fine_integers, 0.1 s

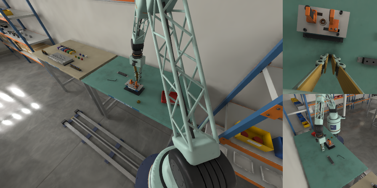R 831 -73 25, -1 0 -100, 79 61 0, 14. Base. Head -21 48. Camera 54 182 686, 63 -24 -74, -35 -94 0
83094,-7253,2497,-13792,-28140,-19,1448,0,0,0,-3593,8343

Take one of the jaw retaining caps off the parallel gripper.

83101,-7228,2437,-13846,-28231,71,2644,0,-10,-4,-3592,8341
